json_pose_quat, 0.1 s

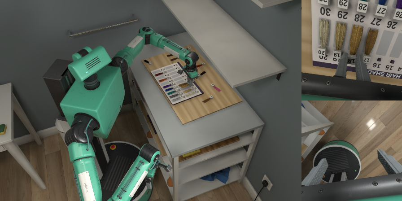R 425 -254 104, 1 -1 -100, -1 -100 1, 110. L 470 497 56, -1 -2 -100, -64 77 -1, 17. Base. Camera 689 -875 1389, -24 64 -73, 96 28 -7
{"right": {"position": [0.425, -0.254, 0.104], "rotation": [0.005, 1.000, -0.005, 0.004], "gripper": 0.110}, "left": {"position": [0.470, 0.497, 0.056], "rotation": [0.008, 0.340, -0.940, 0.006], "gripper": 0.017}, "base": [0.000, 0.000, 0.000]}

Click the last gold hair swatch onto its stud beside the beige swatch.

{"left": {"position": [0.470, 0.498, 0.055], "rotation": [0.009, 0.337, -0.942, 0.006], "gripper": 0.000}}
